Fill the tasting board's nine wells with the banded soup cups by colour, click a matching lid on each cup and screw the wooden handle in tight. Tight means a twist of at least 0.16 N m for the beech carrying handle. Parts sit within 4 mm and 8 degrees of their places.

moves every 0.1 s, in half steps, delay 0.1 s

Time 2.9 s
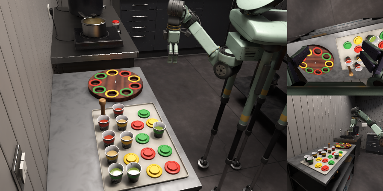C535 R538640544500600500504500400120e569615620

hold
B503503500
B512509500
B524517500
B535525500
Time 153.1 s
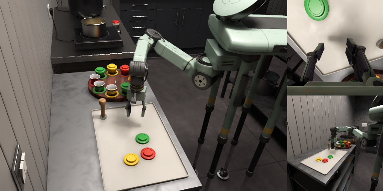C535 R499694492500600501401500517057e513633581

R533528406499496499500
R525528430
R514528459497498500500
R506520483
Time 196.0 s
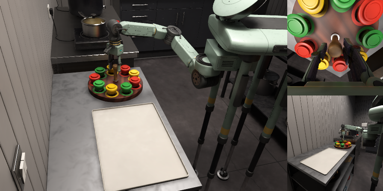C535 R464680585500600500413500549042e547639615

R500500500500396500500e500500500
R500500500500396500500e504488499
R500498500500394500500
R500500500500396500500e499506501
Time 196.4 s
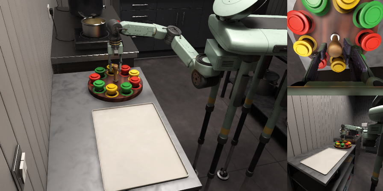C535 R464680585500600500404500473042e547639615

R500502500500398500500e504490499
R500500500501398501500
R500498500501396501500
R500500500500396500500
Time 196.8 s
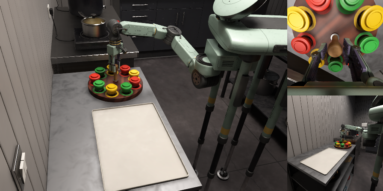C535 R464680585499600500451500413042e547639615

R500502500500404500500
R500500500500440500500
hold
hold
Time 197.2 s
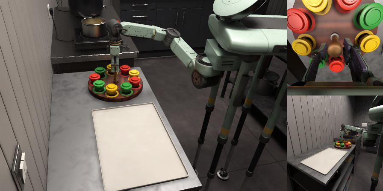C535 R464680585500600500505500400042e546643616

R500500500500500500479
hold
hold
hold
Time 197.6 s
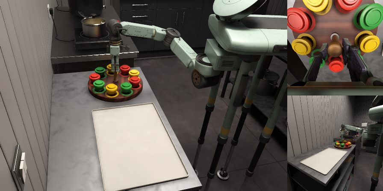C535 R464680585500600500505500400033e546643616

hold
hold
R500502500500508500500
R499502499500546500500
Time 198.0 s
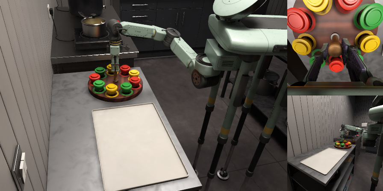C535 R464680585500600500504500400032e546643616

R499502499500588500500
R500502500500608500500
R500502500500610500500
R499502499500610500500e509472495
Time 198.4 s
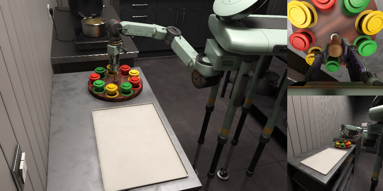C535 R464680585500600500443500418032e546640616

R499502499499610499500
R499502499500610500500
R500502500500610500500
R500502500500612500500
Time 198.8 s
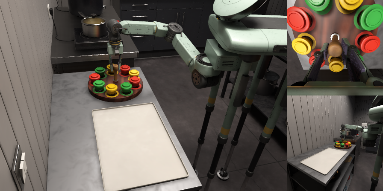C535 R464680585500600500401500488032e548634614

R500502500500608500500
R499502499500612500500e501496499
R499502499500612500500
R499502499500610500500e503492497
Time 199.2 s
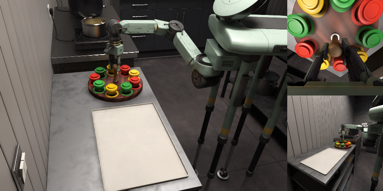C535 R464680585500600500424500565032e549630613

R500502500500612500500e499504501
R500502500500608500500
R500502500500610500500e500506503
R500502500500610500500
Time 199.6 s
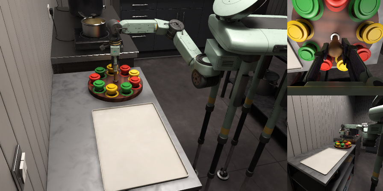C535 R464680585500600500498500600032e549629613

R499502499500610500500e501496499
R500502500500612500500e500508503
R500502500499612501500
R500502500499612501500e501500501
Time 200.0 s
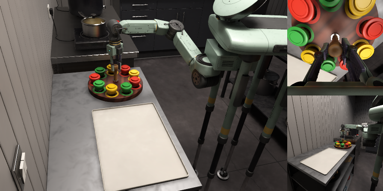C535 R464680585500600500572500569032e549630613

R500502500500606500500e499506501
R500502500497566500500
R500502500499524501500
R500502500500504500500
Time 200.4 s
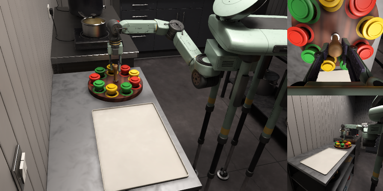C535 R464680585500600500599500515032e549630613

hold
R500502500500498500510
hold
hold
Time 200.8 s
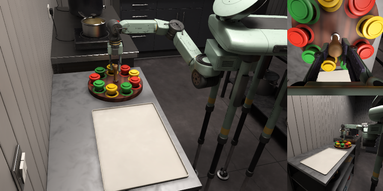C535 R464680585500600500599500515033e549630613

hold
R500498500500492500500
R500498500500454500500
R500500500500412500500
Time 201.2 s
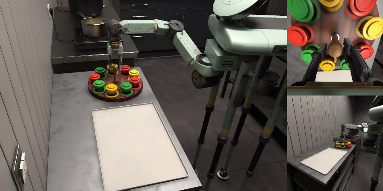C535 R464680585500600500597500522042e549630613

R500500500500394500500
R500500500500390500500
R500500500500390500500
R500500500500390500500
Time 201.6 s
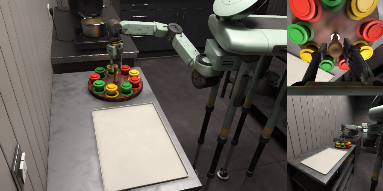C535 R464680585500600500553500585042e548635614

R499500499500388500500
R500502500501388501500
R500502500500390500500e501500501
R500500500500392500500
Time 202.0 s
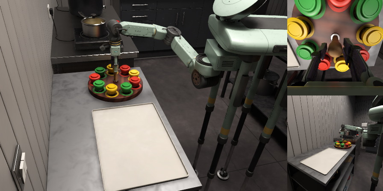C535 R464680585500600500471500596042e547640615

R500498500500390500500
R500500500500388500500e501494499
R500500500500390500500
R500500500501390501500
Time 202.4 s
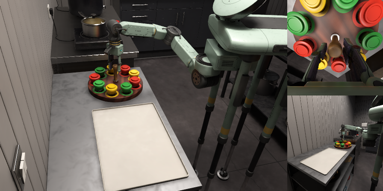C535 R464680585500600500410500544042e547639615

R499502499500390500500e501496499
R500500500500388500500e503486497
R501498501500390500500
R500500500500390500500e499508501
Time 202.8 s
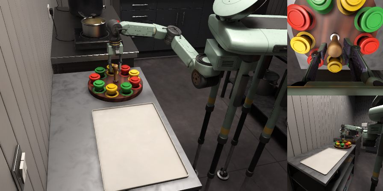C535 R464680585500600500408500462042e547639615

R499502499500390500500e500492497
R500500500501388501500
R501498501501392501500
R500500500500398500500
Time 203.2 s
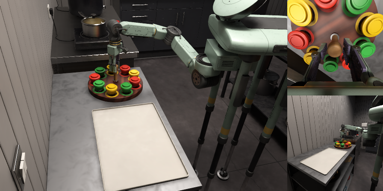C535 R464680585499600500466500406042e547639615

R499500499500436500500
R500500500500476500500
hold
R500500500500500500479
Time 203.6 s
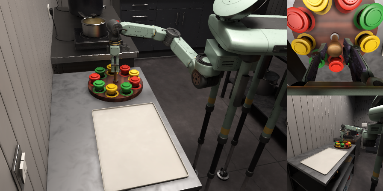C535 R464680585500600500505500400042e546642616

hold
hold
hold
hold
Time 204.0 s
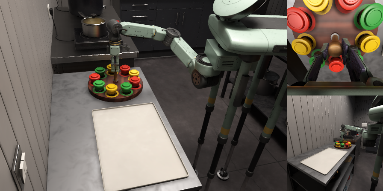C535 R464680585500600500505500400032e546642616

hold
R500500500500508500500
R500500500500548500500
R500500500500588500500
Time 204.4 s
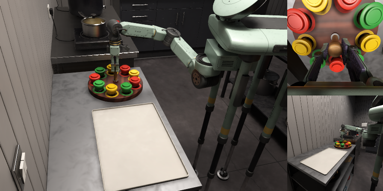C535 R464680585500600500498500400032e546642616

R499502499500606500500
R499502499500610500500e506474495
R500502500499610499500
R500502500499612499500
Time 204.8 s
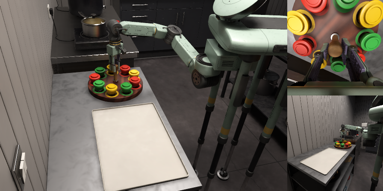C535 R464680585500600500427500431032e547638615

R499502499500612500500
R499502499500610500500
R499502499500610500500
R499502499500610500500e504486496
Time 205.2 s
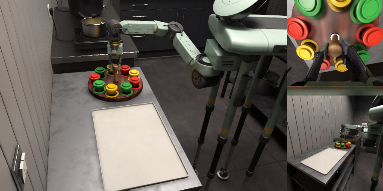C535 R464680585500600500400500509032e548632614

R499502499500610500500e501494499
R499502499500610500500
R499502499500612500500e500502500
R499502499500612500500
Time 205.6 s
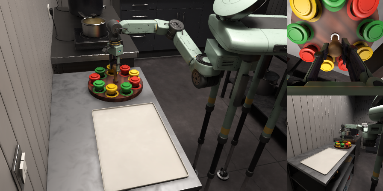C535 R464680585500600500439500580032e549629613

R499502499500610500500e501496499
R500502500499610501500e498508504
R500502500499612501500
R500502500500610500500e499506501
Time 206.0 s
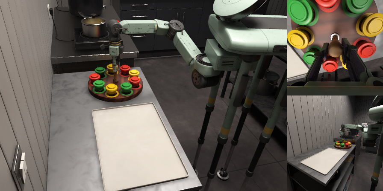C535 R464680585500600500519500598032e549630613

R499502499499612499500
R500502500497610500500e503498500
R500502500500612500500e500506503
R500502500500602500510
